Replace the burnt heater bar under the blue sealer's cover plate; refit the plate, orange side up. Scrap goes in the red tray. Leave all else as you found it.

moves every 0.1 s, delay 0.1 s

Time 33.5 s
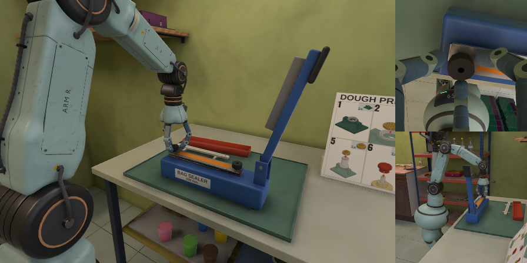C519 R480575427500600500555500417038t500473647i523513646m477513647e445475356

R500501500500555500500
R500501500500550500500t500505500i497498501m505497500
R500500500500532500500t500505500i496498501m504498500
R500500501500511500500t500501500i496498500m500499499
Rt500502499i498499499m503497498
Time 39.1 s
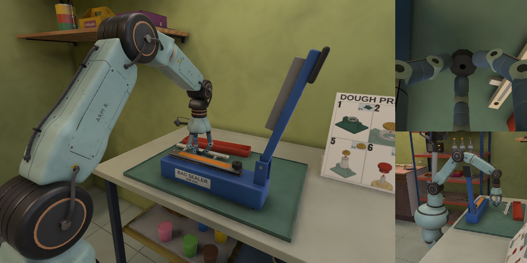C519 R501593448500600500574500568025t500480646i521511646m485510646e461492380

R500512500500504500500
R500510500
R500509500t500504499i492496497m504500499
Rt500501500i497499499m501500500
Rt500499500i501500500m499501500
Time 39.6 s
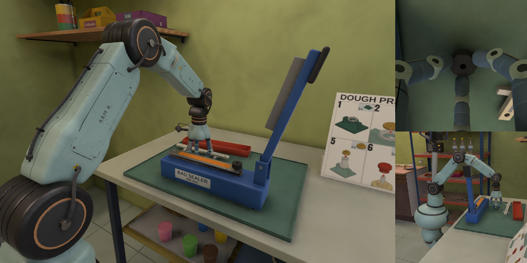C519 R501599448500600500578500563025t500480646i521511647m485511646e462494382

Rt500496500i503501500m497502500
Rt500495500i504502500m496503500
Rt500493500i504503499m492504500
Ri502502500
Rt500497501i500501500
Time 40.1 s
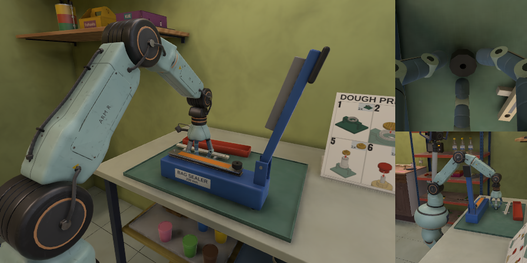C519 R501599448500600500578500563038t500473646i526514646m479514646e462494382

hold
Rm499500501
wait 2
R500493500
R500484500500501500500
R500475499500506500500
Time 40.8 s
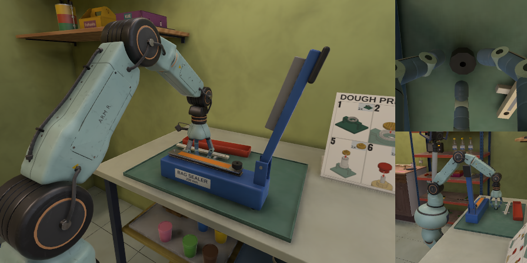C519 R501597448500600500578500563042t500472647i525514647m475515647e462493382

R500469499500512500500
R500464499499515499500
R501460498499517499500
R503463493500518499500
R505468486500518499500
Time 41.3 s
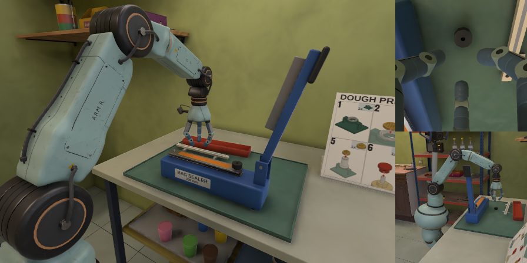C519 R502578447501600500591499541041t500472647i525514647m475515647e459489377

R507477480499518499500
R510486475499518499500
R513493469500518499500
R515498463500518499500
R517500457500519499500
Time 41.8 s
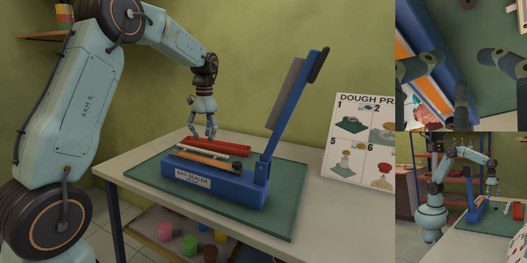C519 R508569434503600499600497508041t500472647i525514647m475515647e457483367

R517500457499518499500
R517500457499518499500
R517500458500518498500
R515500463500518498500
R515501468499518499500
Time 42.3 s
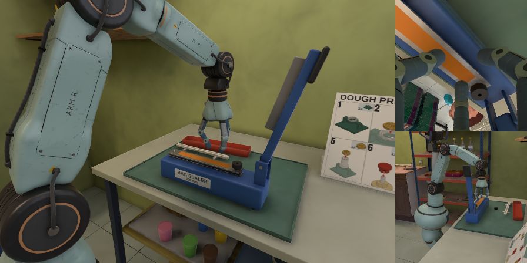C519 R518569411505600498596495473041t500472647i525514647m475515647e455477356

R519503473499516499500
R524505474499516498500
R522505480500514498500
R516503488500510499500
R508501495500505499500
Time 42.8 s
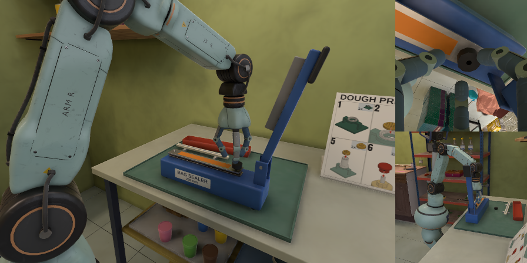C519 R529571397506600497584493446041t500472647i525514647m475515647e457477353

R502501499
hold
R500500500
R500501500t500501500i499500500m501499500
R501505500500500501500
R502510500501500502500
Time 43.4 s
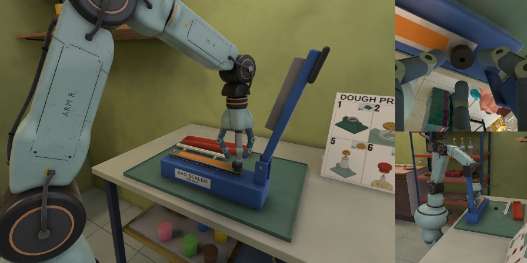C519 R530571397507600497583493444041t500472647i525514647m475515647e458477353

R502513500501500502500
R501512500501500502500i499500500
R501507500
hold
hold
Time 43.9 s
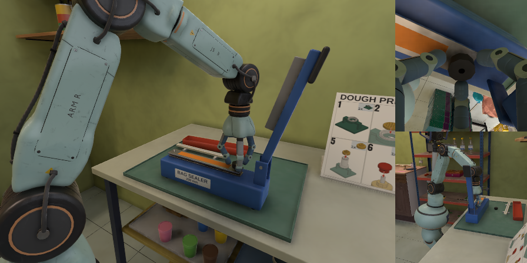C519 R531576397503600498583496444039t500473647i524514647m476514647e461479354

Rt500506500i496497500m505497500
hold
Rt500506500i496497500m505497500
Rt500505500i496497500m505497500
Rt500502499i499499499m502498499
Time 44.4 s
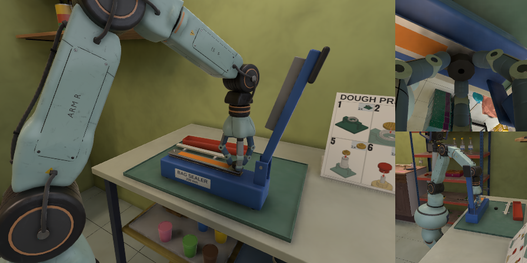C519 R531576397503600498583496444029t500478647i520511647m480512647e461479354

R500501500t500506497i494497497m507495496
Rt500510495i489494494m512493493
Rt500512495i487493494m515491493
Rt500509496i490495496m511493494
Ri491495496
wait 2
R500500500499479501500
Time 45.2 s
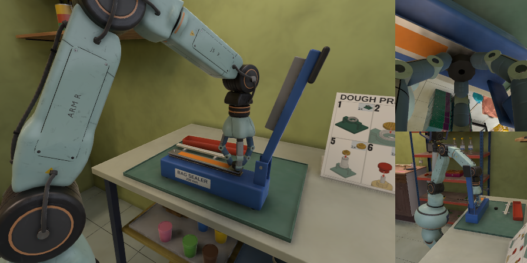C519 R531577397503600498583496444025t500480646i518510646m482511646e461479354

R500500500499458501500
R500499500499451501500t500509496i490494495m512493494
R500499500498450501500t500511495i489494495m514492493
R501500500498450501500t500512495i487493494m516491492
R501500500498450501500t500513494i487492493
